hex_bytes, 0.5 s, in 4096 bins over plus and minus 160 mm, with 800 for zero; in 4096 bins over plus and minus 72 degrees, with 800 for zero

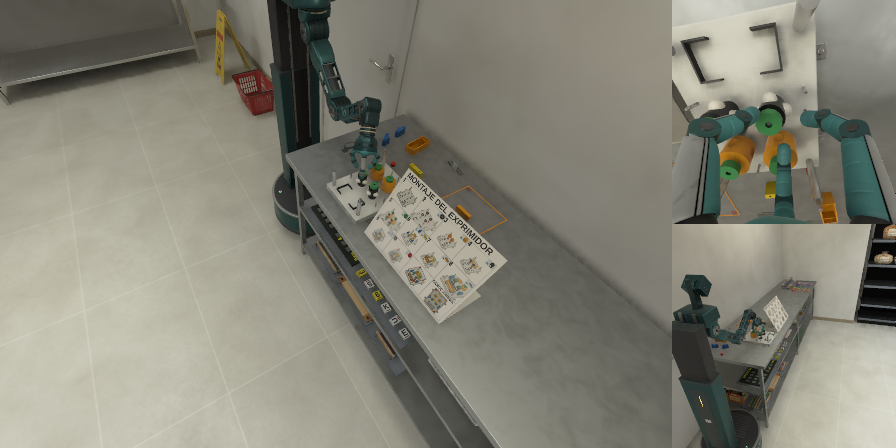R 141 902 993, 1 100 -1, 14 1 99, 51, tips 0 -41 154, 27 16 152, -26 15 152. Base. Camera 1005, 3 79 61, 100 -3 0

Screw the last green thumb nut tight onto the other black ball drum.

7296F780C800800800B198008217FE7F37FD8097C98208047FA800800
